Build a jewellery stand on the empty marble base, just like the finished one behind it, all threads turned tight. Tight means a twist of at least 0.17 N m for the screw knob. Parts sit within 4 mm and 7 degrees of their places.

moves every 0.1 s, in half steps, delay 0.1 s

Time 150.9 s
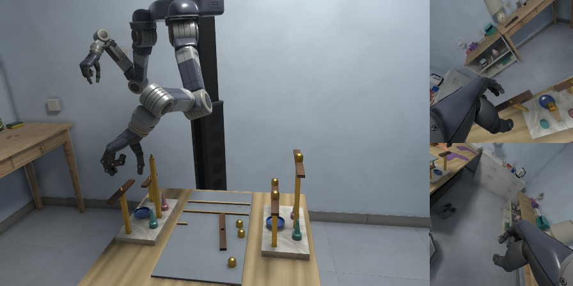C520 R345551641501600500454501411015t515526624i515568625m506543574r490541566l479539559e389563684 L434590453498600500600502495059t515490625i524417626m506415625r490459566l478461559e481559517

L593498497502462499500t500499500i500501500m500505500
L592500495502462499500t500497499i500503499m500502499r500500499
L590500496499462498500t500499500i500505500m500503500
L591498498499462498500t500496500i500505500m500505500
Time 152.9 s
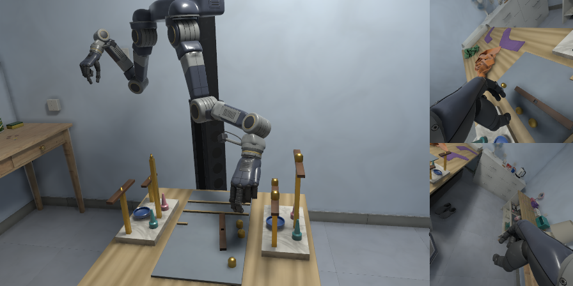C520 R345551641500600500454501411015t515526624i515568625m506543574r490541566l479539559e389563684 L513623448500600501538499592036t515479624i524428625m506428625r490460566l478461560e487569536

L500552500
L500528500499498498500
L501510502
hold
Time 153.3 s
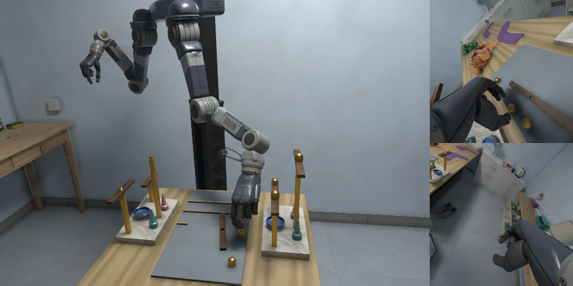C520 R345551641500600500454501411015t515526624i515568625m506543574r490541566l479539559e389563684 L513633448500600501536499593036t515479624i524428625m506428625r490460566l478461560e487569535

hold
hold
hold
L501512502
L499528502
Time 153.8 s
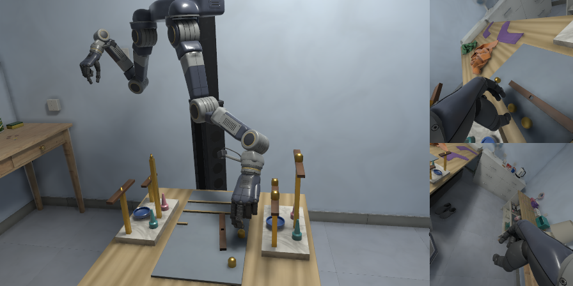C520 R345551641500600500454501411015t515526624i515568625m506543574r490541566l479539559e389563684 L513634448500600501536499593036t515479624i524428625m506428625r490460566l478461560e486569535

L498540501
L501544502
L502534501
L502518501
